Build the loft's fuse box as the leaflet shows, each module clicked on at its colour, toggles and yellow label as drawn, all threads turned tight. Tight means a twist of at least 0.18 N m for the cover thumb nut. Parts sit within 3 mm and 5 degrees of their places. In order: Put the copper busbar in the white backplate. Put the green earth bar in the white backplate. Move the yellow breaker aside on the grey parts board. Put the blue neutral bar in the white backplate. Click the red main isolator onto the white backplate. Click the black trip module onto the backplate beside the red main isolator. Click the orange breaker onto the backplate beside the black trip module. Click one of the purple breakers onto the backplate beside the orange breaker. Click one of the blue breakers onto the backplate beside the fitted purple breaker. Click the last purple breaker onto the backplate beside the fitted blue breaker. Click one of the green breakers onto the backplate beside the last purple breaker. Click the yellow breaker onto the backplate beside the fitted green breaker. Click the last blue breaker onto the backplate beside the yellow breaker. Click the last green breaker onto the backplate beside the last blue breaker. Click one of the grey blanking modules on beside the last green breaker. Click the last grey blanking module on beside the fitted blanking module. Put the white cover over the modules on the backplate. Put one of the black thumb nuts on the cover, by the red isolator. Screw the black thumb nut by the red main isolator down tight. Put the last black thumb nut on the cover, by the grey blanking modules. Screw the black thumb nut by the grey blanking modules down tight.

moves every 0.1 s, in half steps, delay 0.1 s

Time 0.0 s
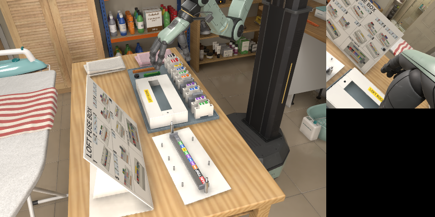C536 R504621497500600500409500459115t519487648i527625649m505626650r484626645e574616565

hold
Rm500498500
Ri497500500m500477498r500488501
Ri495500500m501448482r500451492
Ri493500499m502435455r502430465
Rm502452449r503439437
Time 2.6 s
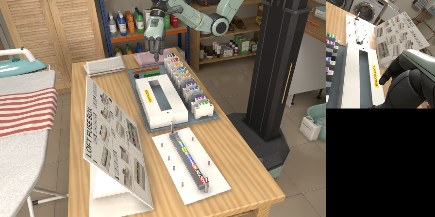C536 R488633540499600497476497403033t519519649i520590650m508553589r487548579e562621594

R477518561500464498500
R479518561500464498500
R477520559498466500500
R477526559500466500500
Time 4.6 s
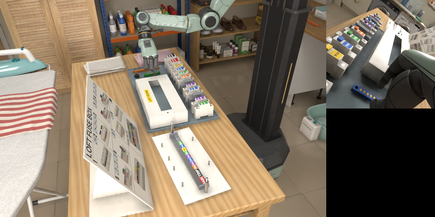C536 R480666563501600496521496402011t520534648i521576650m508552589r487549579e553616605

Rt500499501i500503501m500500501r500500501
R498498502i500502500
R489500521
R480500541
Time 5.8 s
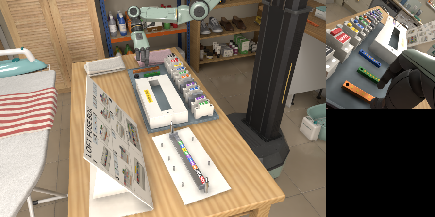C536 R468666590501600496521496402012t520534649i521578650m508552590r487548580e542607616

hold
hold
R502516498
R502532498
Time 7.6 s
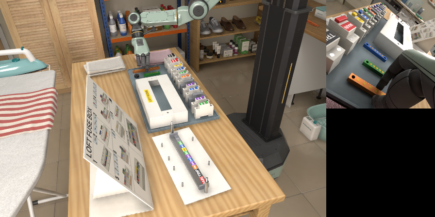C536 R468675590501600496521496402002t520541648i521573650m508552590r487548580e541606616

Rt500501499i500497499m500500499
Rt501507497i501491497m500500497r500500497
Rt501512495i502485495m500499496r500500496
Rt501513496m500500496
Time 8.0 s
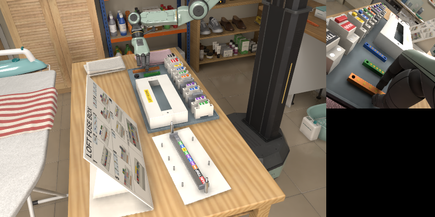C536 R468675590501600496521496402001t520543648i521572650m508552589r487548579e541606616

Rt501513496i502487496m500500496r500500496
Rm500500496
Rm500500496r500500497
Rm500500496r500501497
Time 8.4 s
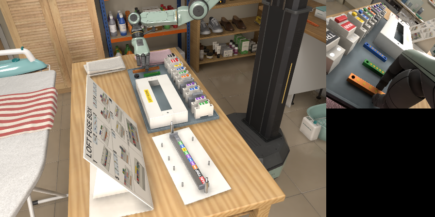C536 R468675590501600496521496402000t520543648i521571650m508552584r487549574e541606616

R500498498500502500500
R505492488500508500500m500500496r500501497
R509482478500516500500
R514470465500522500500m500501497r500501497
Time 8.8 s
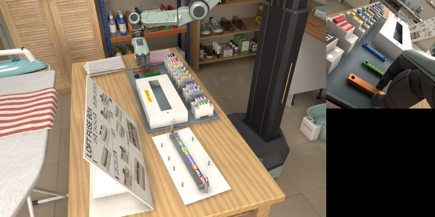C536 R468675589501600496519496402000t520543648i521571650m508552580r487550571e542607616

R518460459500528500500
R520454455498530500500
R520448453498530500500m500501499r500501499
R518438457500528500500
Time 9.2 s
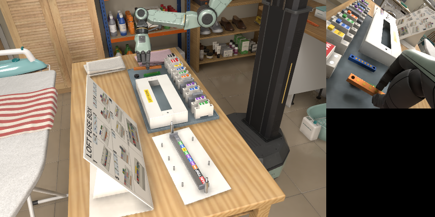C536 R471666580500600496498496400000t520543648i521571650m508553577r487551568e553617613

R514432465500524500500
R509440478498516500500
R506456490498508498500
R502474496500502498500
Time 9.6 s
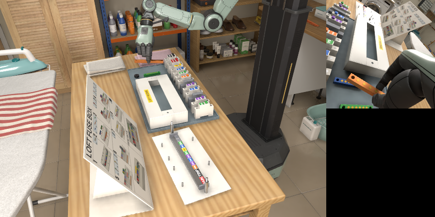C536 R474654573499600496481496402000t520543648i521571650m508554576r487551567e559621610

hold
hold
hold
hold
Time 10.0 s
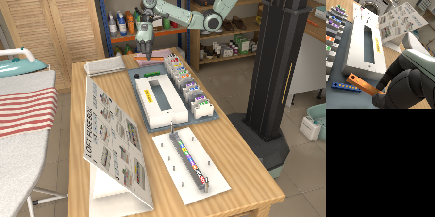C536 R475650572499600496479496402000t520543648i521571650m508554576r487551567e558620609

B500500502
B500500507
B500500513
B500500519
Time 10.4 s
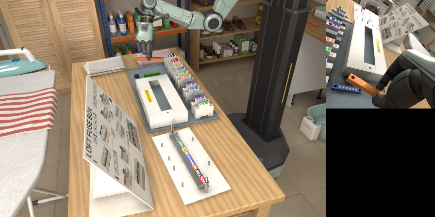C536 R475650570499600496480496402000t520543648i521571650m508554576r487551567e558620609

B500500525
B500500530
B500500534
B500500539
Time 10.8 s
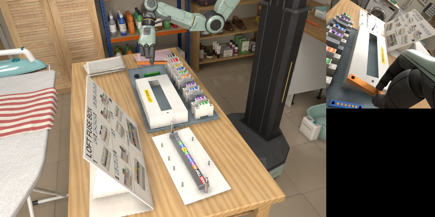C536 R480650558500600496488496401000t520543648i521571650m508554576r487551567e559620603

R500498498 B500500543
R502498498 B500500548
B500500552
B500500555
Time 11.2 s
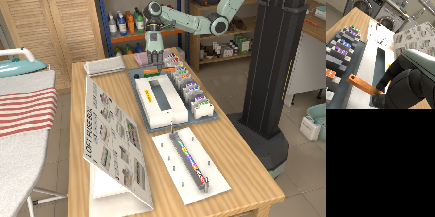C536 R490650537500600496502496400000t520543648i521571650m508554576r487551567e562620594

B500500558
B500500562
B500500564
B500500566
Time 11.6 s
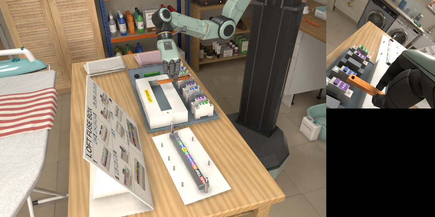C536 R508650512501600496520496402000t520543648i521571650m508554576r487551567e568620582

R502498498 B500500567
B500500569
B500500569
B500500570
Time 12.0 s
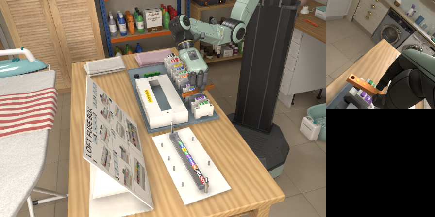C536 R533649488502600497540496409000t519543648i521571650m508554576r487551567e577620569

B500500569
Rt502513496 B500500568
B500500567
B500500566
